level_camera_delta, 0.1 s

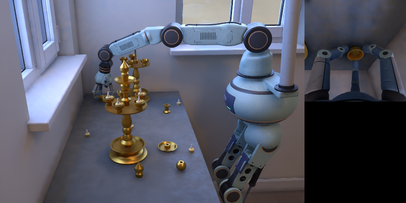R -277 619 1535, -18 98 10, -96 -20 19, 42, tips 0 -28 147, 26 15 147, -25 15 147. Base. Camera 648, 0 39 92, 100 1 0

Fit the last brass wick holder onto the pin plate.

R500500500500500500483t500502500i496498500m501499500
